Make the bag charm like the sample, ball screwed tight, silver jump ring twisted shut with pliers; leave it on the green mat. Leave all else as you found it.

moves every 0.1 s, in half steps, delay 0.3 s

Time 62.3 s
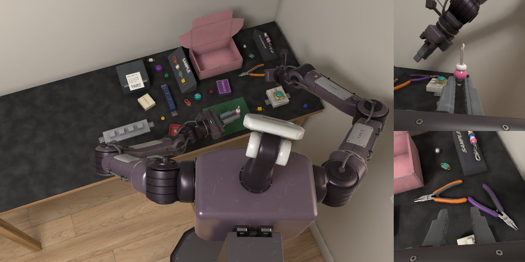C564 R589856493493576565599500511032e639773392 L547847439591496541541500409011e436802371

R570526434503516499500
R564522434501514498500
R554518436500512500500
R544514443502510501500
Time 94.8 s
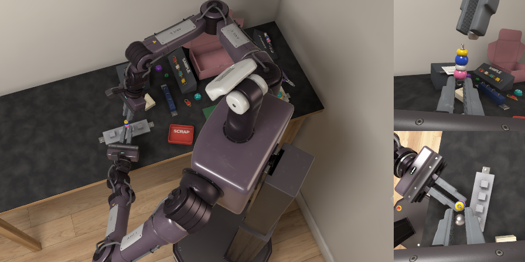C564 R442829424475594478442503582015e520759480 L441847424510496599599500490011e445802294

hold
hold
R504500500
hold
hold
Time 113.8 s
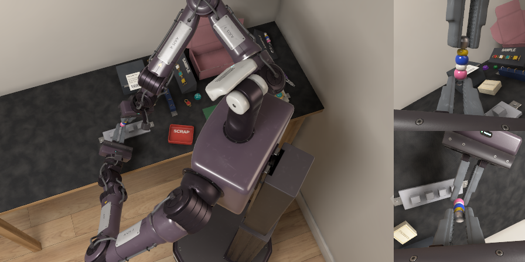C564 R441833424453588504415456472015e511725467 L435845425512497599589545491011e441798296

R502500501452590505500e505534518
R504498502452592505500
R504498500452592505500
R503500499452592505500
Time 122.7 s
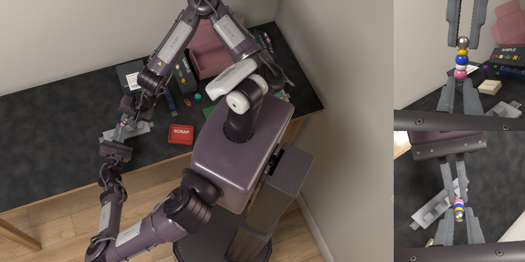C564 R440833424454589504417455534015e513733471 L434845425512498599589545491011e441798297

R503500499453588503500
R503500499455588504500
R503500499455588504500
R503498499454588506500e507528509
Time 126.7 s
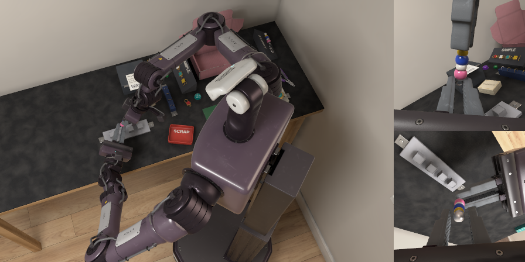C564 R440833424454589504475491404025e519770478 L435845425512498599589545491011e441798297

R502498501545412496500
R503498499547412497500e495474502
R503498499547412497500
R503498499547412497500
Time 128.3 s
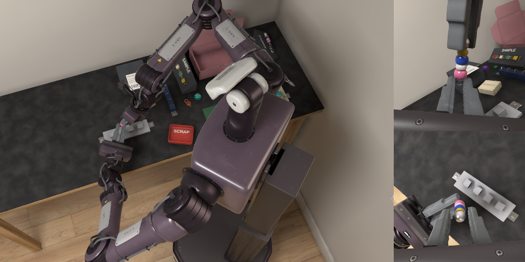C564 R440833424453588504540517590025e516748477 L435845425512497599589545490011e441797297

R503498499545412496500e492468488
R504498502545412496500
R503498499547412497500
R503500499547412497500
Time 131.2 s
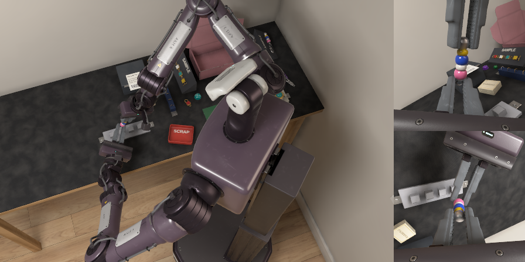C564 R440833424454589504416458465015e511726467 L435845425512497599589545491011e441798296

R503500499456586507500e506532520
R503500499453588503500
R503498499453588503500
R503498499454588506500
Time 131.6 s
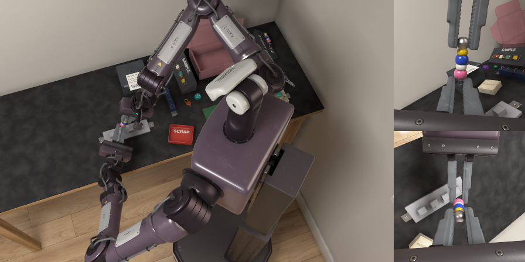C564 R440834424453588504413453516015e512731470 L435845425512498599589545490011e441798296

R503500499454588506500e503530512
R503500499453588503500
R503500499453588503500
R503500499455586504500
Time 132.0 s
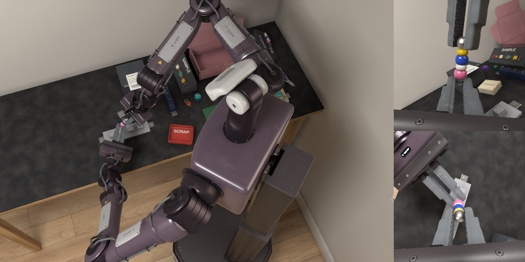C564 R440834424453588504449469580015e514738474 L435845425512498599589545490011e441798296

R502498501455588504500
R502498501453588503500
R503498499452588505500e508524508
R503500499454588506500
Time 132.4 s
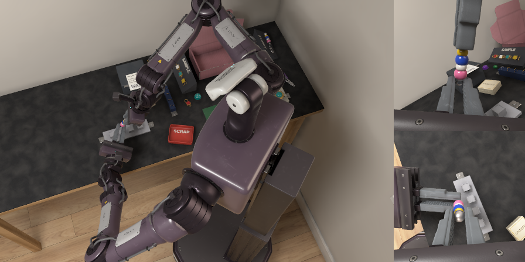C564 R440834424454588504514502599015e515746476 L435845425512498599589545490011e441798297

R503498499455588504500
R503498499453588503500
R501500498452588505500
R503500499452588505500e504526502
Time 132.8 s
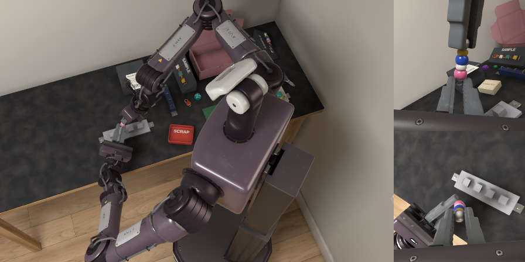C564 R440834424453588504565531569015e516750478 L435845425512498599589545490011e441798297

R503498499455588504500 Le498502504
R501498498455588504500e502526501
R501498498452588505500
R504502500453588503500
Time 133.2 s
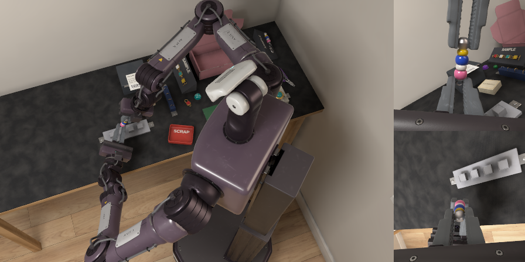C564 R440834424453588504588547490015e517757479 L435845425512498599589545490011e440799296

R502498501455588504500
R501498498455588504500e502522501
R503498499453588503500
R503498499452590505500
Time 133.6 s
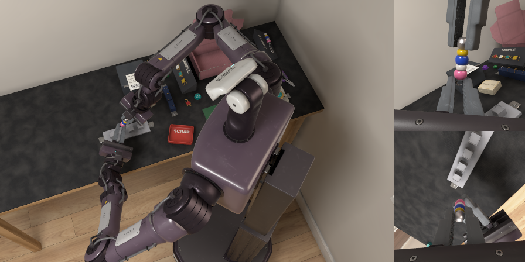C564 R440834424453588504556533424015e519764479 L435845425512498599589545490011e441798297

R503500499452590505500
R503500499457582503500e501518498
R502500501473550501500 L502498501502498501500
hold
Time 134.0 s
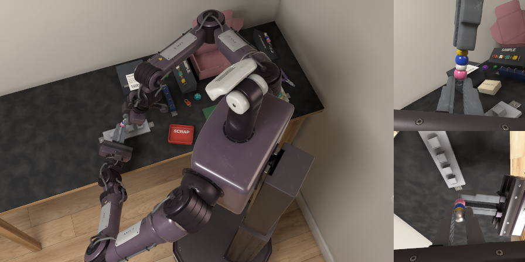C564 R440834424453588504500504400015e519768478 L435845425512498599589545490011e441798297

R503498499
hold
R503498499500500500510
hold
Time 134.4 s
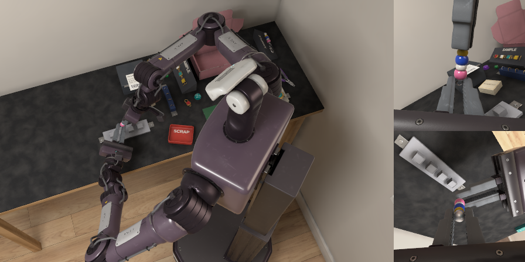C564 R440834424453588504470488405015e520771478 L434845425511497599589545491011e441798297

hold
hold
hold
hold
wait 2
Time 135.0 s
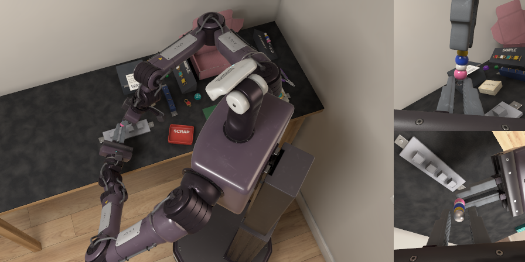C564 R440834424454588504470488405025e520771478 L435845425511497599589545491011e441798297

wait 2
R503500499504494502500
R503500499520462498500
R503498499538426497500
R503496499547412497500
R504498500547410497500e497472503
R503498499547408497500
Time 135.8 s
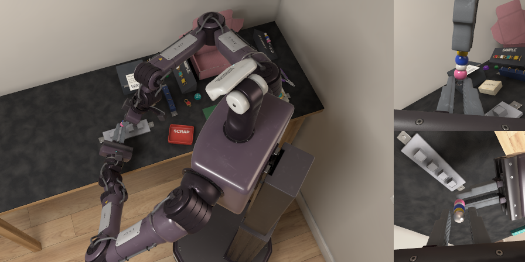C564 R440834424454588504482495402025e519770478 L435845425511497599589545491011e441798297

R502498501550408495500
R502498501550408495500
R500498500547408497500e496470500
R503500499547410497500
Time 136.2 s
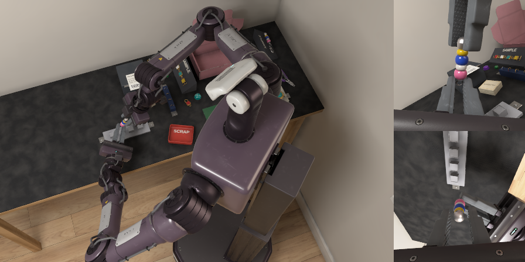C564 R440834424453588504548529417025e519764479 L435845425511497599589545491011e441798297

R504498500549410497500
R503498499547408497500
R503498499548408495500
R503498499550410495500e491468492
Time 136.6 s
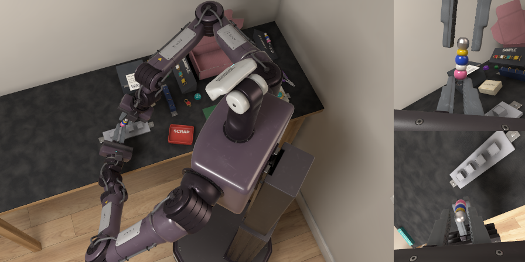C564 R440834424453588504587547482025e518758479 L435845425511497599589545491011e441798297

R503498499547410497500 Le499500502
R503498499547408497500
R503498499547408497500
R504500500547410497500
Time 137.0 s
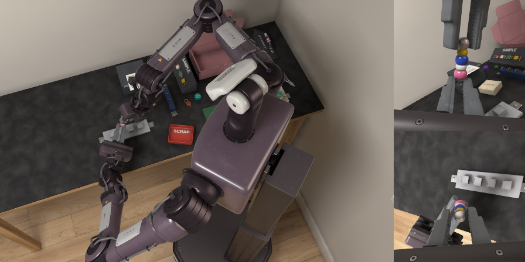C564 R440834424453588504568532566025e516750477 L435846425511497599589545491011e441799296

R502498501547410497500
R502498501550408495500
R503498499549408497500
R503498499547410497500e491466485
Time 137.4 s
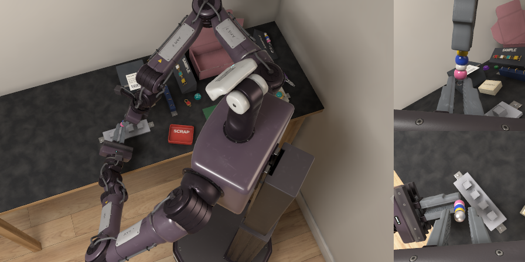C564 R440834424453588504507499600025e515744476 L435845425511497599589545491011e441798297

R503498499544416495500
R503498499528448497500
R503498499509482500500
hold
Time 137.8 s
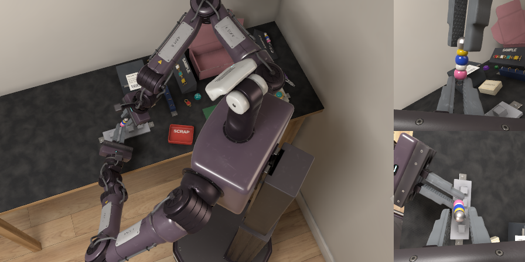C564 R440834424453588504442466574025e513737473 L435845425511497599589545491011e441798297

hold
R504500502500502500475
hold
hold
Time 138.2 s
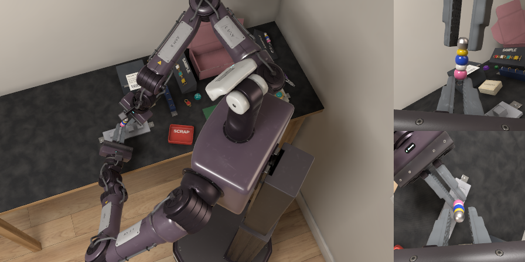C564 R440834424453588504431461561025e513736473 L435845425511497599589545491011e441798297

hold
R503498499
hold
hold
hold
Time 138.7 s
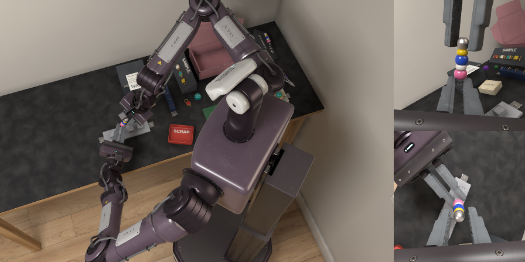C564 R440834424454588504431461562025e513736473 L435845425511497599589545491011e441798297

hold
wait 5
R503498499496506500500
R503498499480538502500
R503498499461572505500
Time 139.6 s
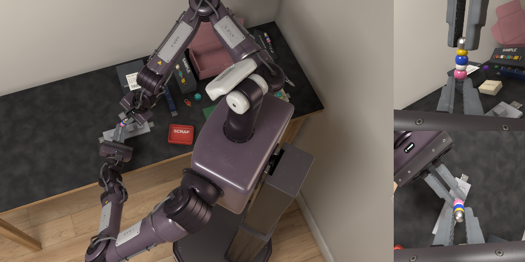C564 R440834424454588504431461562014e513736473 L435845425511497599589545491011e441798297

R502498501454588506500
R502500501452592505500e506532511
R503498499450592505500 L502498501500500500500
R503498499450592505500
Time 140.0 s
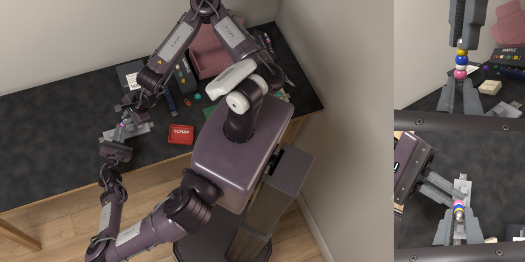C564 R440834424453588504461475589014e514739474 L435845425512497599589545491011e441798297

R503500499452590505500
R501498498452590505500e502530505
R501498498450592505500
R503498499450592505500
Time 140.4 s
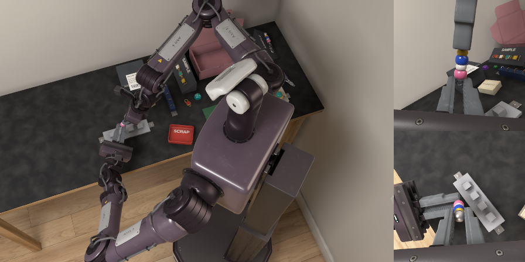C564 R440834424453588504529511595014e516747477 L435845425512497599589545490011e441798297

R503500499450592505500e505524504
R502500501452592505500
R502498501453592503500
R502498501455584504500
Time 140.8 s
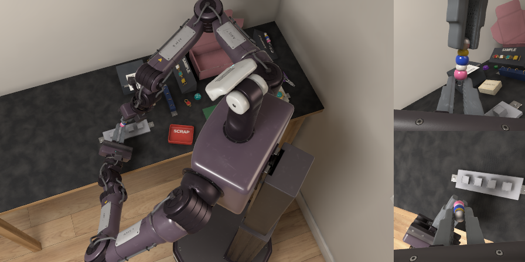C564 R440834424453588504583543535015e517755478 L434845425512497599589545491011e441798297

R501498498472554503500
hold
hold
R500498500499500502500
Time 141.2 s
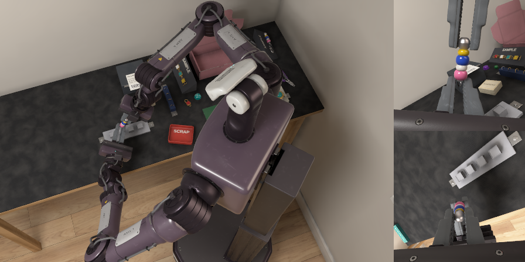C564 R440834424454589504585546474015e518759479 L434845425512497599589545491011e441798297

hold
L504498500
R502498501502500501515
hold
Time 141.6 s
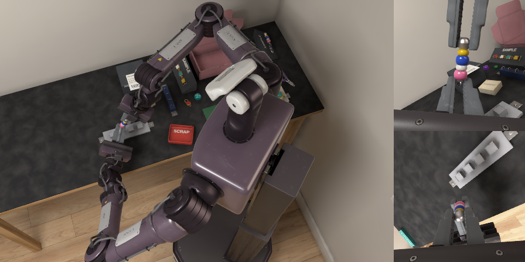C564 R440834424454589504584545470015e518760479 L434845425511497599589545491011e441798297

hold
R501500498499500502500
R503500499
hold
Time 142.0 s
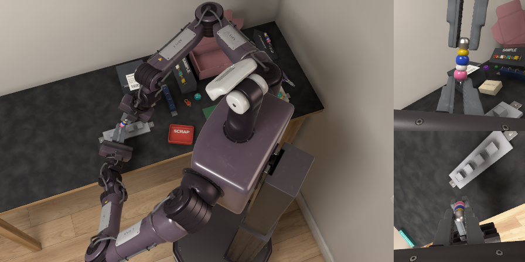C564 R440834424454589504584545470020e518760479 L434845425511497599589545491011e441798297

hold
hold
R503498499516470498495
R503498499531442498500
R503498499536432498500e494476499
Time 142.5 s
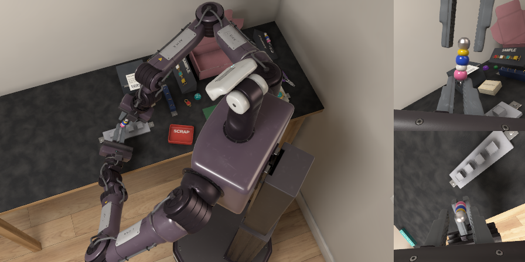C564 R440834424453588504584546470030e518760479 L435845425512497599589545491011e441798297

R503498499537432496500 Le501502503
R503498499537432496500
R502498501534436497500
R504502500520460498500
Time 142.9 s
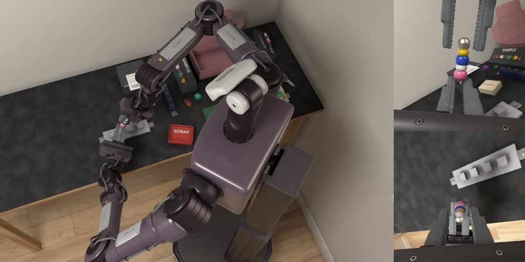C564 R440834424453588504588546510030e517757479 L435845425511497599589545491011e440799296

hold
hold
hold
hold
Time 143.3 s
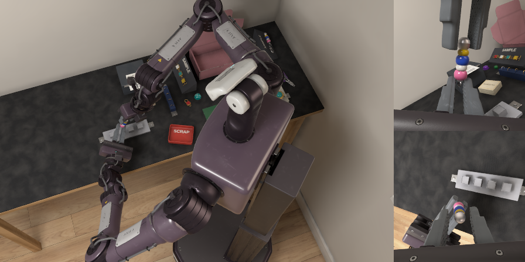C564 R440834424454588504574536556025e516752478 L435845425512497599589545491011e441798297

R503498499500500500475
hold
hold
hold
hold
